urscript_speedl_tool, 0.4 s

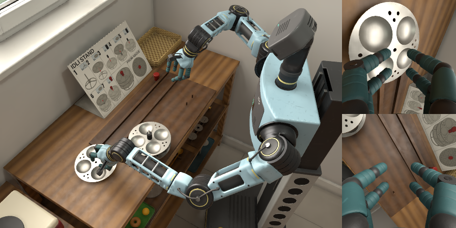R 13 881 1006, -42 90 8, -44 -28 86, 36, tips 19 -26 131, 19 26 131, -19 26 131, -19 -26 131. L -292 1055 687, -56 76 33, -72 -64 27, 24, tips 18 20 131, 19 -20 131, -19 -20 131, -19 20 131. Base. Camera 1127, 0 75 66, 100 0 0

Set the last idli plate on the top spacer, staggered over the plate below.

speedl(in_tool([0.000, 0.000, 0.000, 0.00, 0.00, 0.00]), a=5) # right
rq_move(174) # right
set_thumb([0.000, 0.000, 0.000]) # right
set_index([0.000, 0.000, 0.000]) # right
set_middle([0.000, 0.000, 0.000]) # right
set_ring([0.000, 0.000, 0.000]) # right
speedl(in_tool([0.001, -0.025, 0.037, 0.00, 0.00, 0.00]), a=5) # left
rq_move(200) # left
set_thumb([0.000, 0.000, 0.000]) # left
set_index([0.000, 0.000, 0.000]) # left
set_middle([0.000, 0.000, 0.000]) # left
set_ring([0.000, 0.000, 0.000]) # left
set_base([0.000, 0.000, 0.000])
